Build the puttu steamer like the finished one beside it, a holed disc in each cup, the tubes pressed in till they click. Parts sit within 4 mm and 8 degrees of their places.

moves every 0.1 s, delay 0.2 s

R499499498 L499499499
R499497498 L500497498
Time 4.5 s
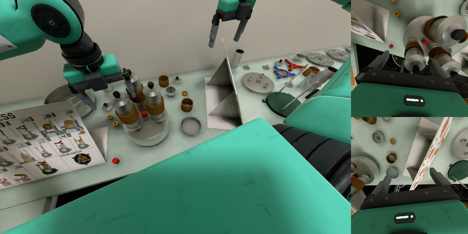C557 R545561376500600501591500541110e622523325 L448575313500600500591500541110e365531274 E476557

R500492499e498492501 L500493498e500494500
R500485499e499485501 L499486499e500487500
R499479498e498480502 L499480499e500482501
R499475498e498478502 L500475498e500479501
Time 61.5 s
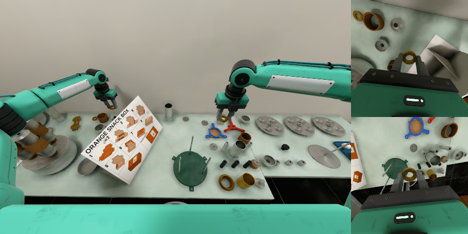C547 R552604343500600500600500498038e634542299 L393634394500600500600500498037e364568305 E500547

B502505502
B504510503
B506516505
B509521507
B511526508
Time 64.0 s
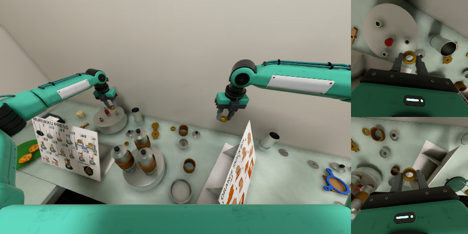C547 R552604343500600500600500498038e631542301 L393634394501600500600499498037e360567305 E500547

B523558519
B521554518
B520551517
B519548515
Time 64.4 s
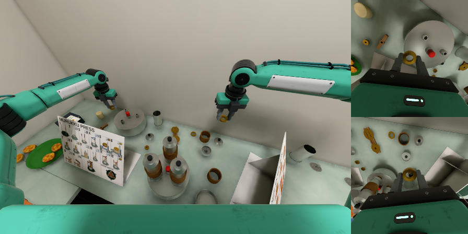C547 R552604343500600500600500498038e635542299 L393634394501600500600499498037e365567305 E500547

B518544514
B516540513
B514535511
B512530509
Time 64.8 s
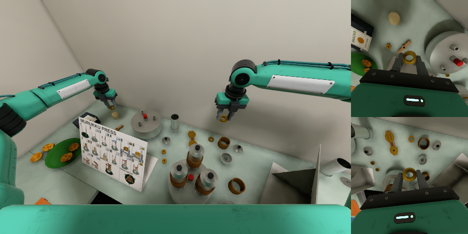C547 R553604343500600500600500498038e635542299 L393634394501600500600499498037e365567305 E500547

B511525508
B509520507
B506515505
B504509503
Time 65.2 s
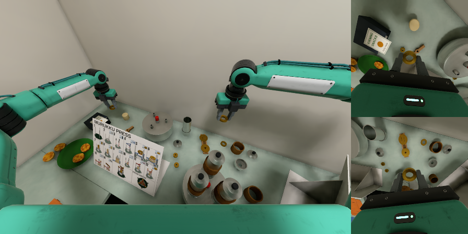C547 R553604343500600500600500498038e635542299 L393634394501600500600499498037e365567305 E500547

B502504501
hold
hold
hold
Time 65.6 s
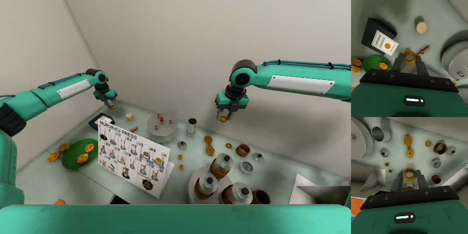C547 R553604343500600500600500498038e635542299 L393634394501600500600499498037e365567305 E500547

hold
L506500499
L515501499
L529503499
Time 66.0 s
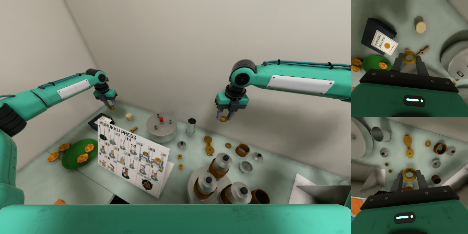C547 R552604343500600500600500498038e634542299 L393634394500600500600500498037e364568305 E500547

L541504499
L548505498
L551506498e521503517
L552507499e526503521
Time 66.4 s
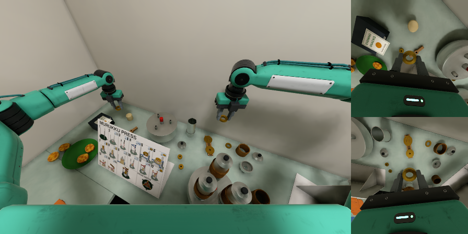C547 R552604343500600500600500498038e635542299 L405636394500600500600500498037e368569309 E500547

L552507499500499500500e527506519
L552507499e529506519
L551506498e531507519
L551506498e532507518
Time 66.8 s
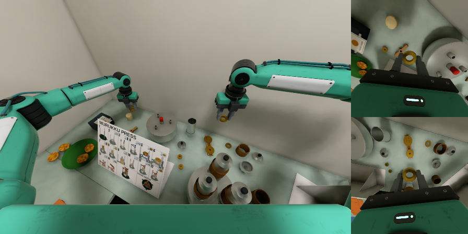C547 R552604343500600500600500498038e634542299 L430640394500600500600500499037e381571318 E500547

L551507499e535507518
L548506499e534505516
L543505499
L531503499
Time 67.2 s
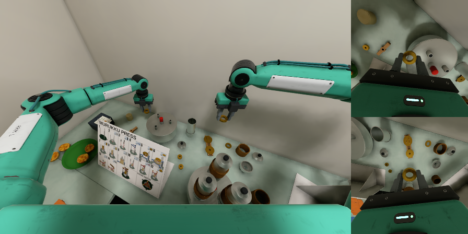C547 R552604343500600500600500498038e634542299 L451643394500600500600500499037e391573324 E500547

L518501499
L507500498
L501500498500499500500
hold
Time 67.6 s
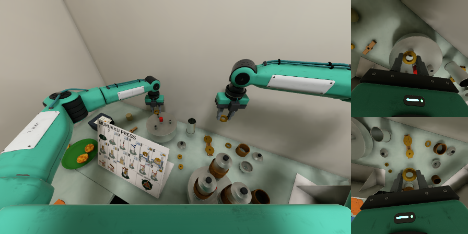C547 R552604343500600500600500498038e634542299 L465645394500600500600500499037e401575328 E500547

hold
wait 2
L499498499
L498498499
hold
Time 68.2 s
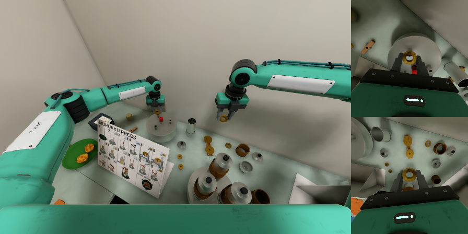C547 R552604343500600500600500498038e634542299 L465645394500600500600500500037e401575328 E500547

L499499499
hold
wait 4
L500504499
L501509499
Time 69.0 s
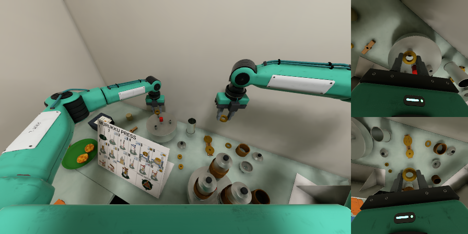C547 R552604343500600500600500498038e634542299 L465645394500600500600500500037e401575328 E500547

L500509498
L500505498
L499503499
L499504499
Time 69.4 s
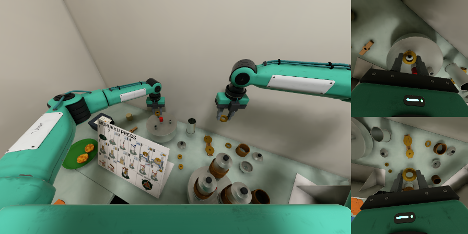C547 R552604343500600500600500498038e634542299 L465649394500600500600500500037e402576328 E500547

L500505499
L500504499
hold
hold
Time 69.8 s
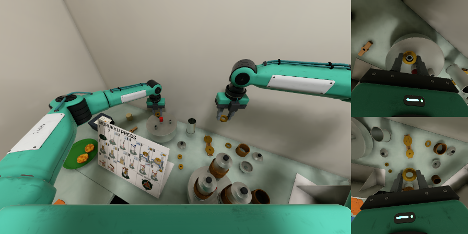C547 R552604343500600500600500498038e634542299 L466651394500600500600500500037e402578328 E500547

hold
L499505499
L499510499
L500511498
L500508499
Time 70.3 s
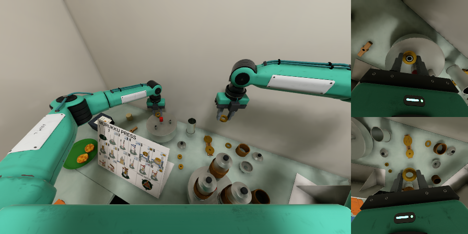C547 R552604343500600500600500498038e634542299 L465652394500600500600500500037e402579328 E500547

L499504499
hold
hold
L499500499500500500516
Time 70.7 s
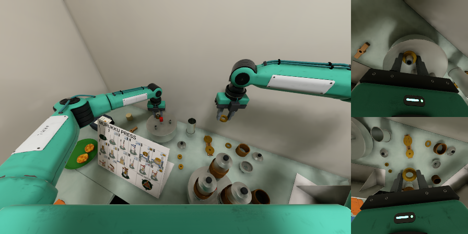C547 R552604343500600500600500498038e634542299 L465656394500600500600500500037e403581328 E500547

hold
hold
hold
R499499499 L500498498
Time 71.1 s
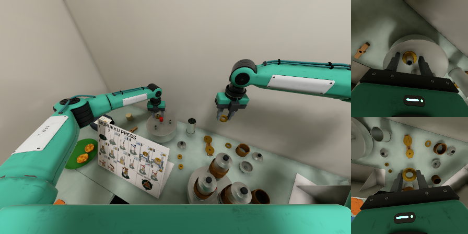C547 R552604343500600500600500498038e634542299 L465657394500600500600500500053e403581328 E500547

R494502501500498500500 L500494498
R488506505500496500500 L499487499
R478512512500493500500 L499476500e499486502
R469518517500489500500 L498466498500500500494e495481501
R463522520501487500500 L494460493e488480498
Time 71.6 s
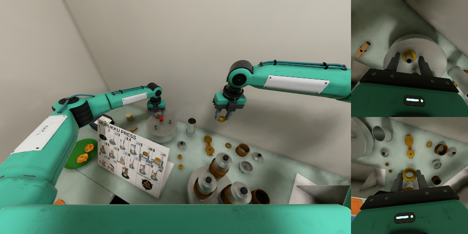C547 R550605344500600500600500501038e632542302 L465654394500600500600500500053e402580328 E500547

R461524521501486500500 L489457487500500500489e483481496
R460524521501486500500 L485458482e478481493
R460524522501486501500 L483460478500499500495e476482491
R460524522500486501500 L481461477e475481489
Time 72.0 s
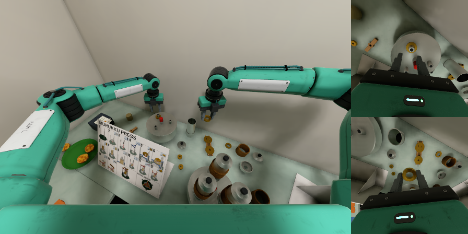C547 R535616353501600499598500520038e618546315 L463638391500600500600500500040e397571327 E500547

R460524522500486500500 L481461477499499500494
R461524522501486500500 L481463476
R461524523501486500500 L481463476
R461524523501486501500e455518515 L481462476500500500500
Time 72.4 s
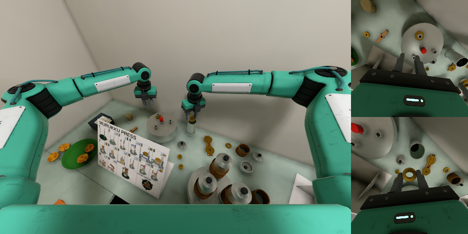C547 R517627363500600499591500540038e600552326 L456620382500600500600500501029e385562321 E500547

R461524522501486501500e453517513 L481464476
R464522521501486500500 L483467477
R468520519501488500500 L486470480499499500497
R477514513501492501500 L490479486499499500497
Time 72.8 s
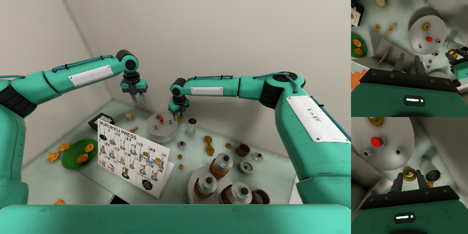C547 R500638374500600499581500559038e581560333 L447604372500600501600500501029e374555314 E500547

R487508508501495501500 L495487491
R496503504 L499493495
R500499501500499500500 L501497498
hold
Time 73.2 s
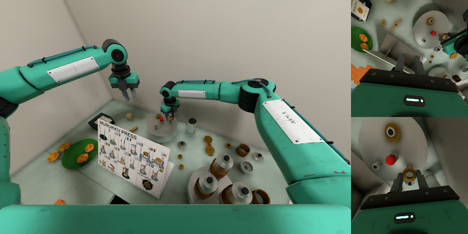C547 R489645380500600500572500570038e568566335 L442595365501600500600499502026e369552309 E500547

hold
R501499499
hold
hold
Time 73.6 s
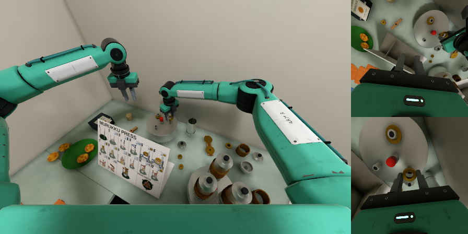C547 R488645381500600500571500570038e567567335 L442595365500600500600500502026e369552309 E500547

hold
hold
R502498499 L503499499
hold
L503498499
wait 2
